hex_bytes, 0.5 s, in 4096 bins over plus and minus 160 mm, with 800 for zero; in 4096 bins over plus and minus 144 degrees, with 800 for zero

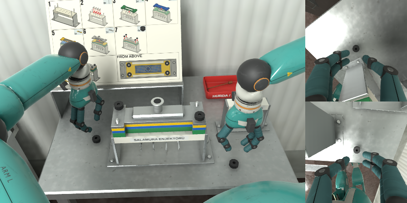R 199 598 479, 0 100 0, 99 0 12, 30, tips 0 -24 146, 12 23 147, -12 23 146. L -218 599 591, 0 100 -1, 53 1 84, 30, tips 0 24 145, 12 -23 146, -12 -23 147. Base. Camera 692, -3 66 75, 100 5 0

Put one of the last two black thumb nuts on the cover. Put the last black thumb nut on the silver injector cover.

7FA8089B97FE7FF68BC168008008008008008008008008008057FD9AA7FF8046B0C15800800800800800800800800800800800800
